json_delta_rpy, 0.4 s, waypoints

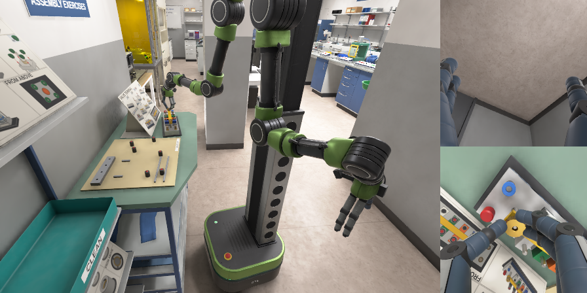R 364 -654 99, 1 -1 -100, -69 72 -1, 13, tips 0 -16 144, 12 11 145, -12 17 147. L -60 574 171, -4 6 -100, -95 -33 2, 126, tips 0 75 145, 12 -74 147, -12 -74 147. Base. Camera 447 871 649, -26 -82 -51, -96 29 2

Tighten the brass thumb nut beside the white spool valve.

{"right": {"position": {"x": 1.6, "y": 4.8, "z": 0.6}, "rotation": {"roll": 0.0, "pitch": 0.1, "yaw": 34.4}, "grip": 0.17, "thumb": {"thumb_x": 0.0, "thumb_y": -4.5, "thumb_z": 0.5}, "index": {"index_x": 0.0, "index_y": 3.3, "index_z": 0.0}, "middle": {"middle_x": 0.0, "middle_y": 4.4, "middle_z": 0.2}}, "left": {"position": {"x": 0.0, "y": 1.1, "z": -0.7}, "rotation": {"roll": -0.1, "pitch": 0.0, "yaw": 0.0}}, "base": {"forward": 0.1, "left": 0.2, "turn_left": 0.1}}
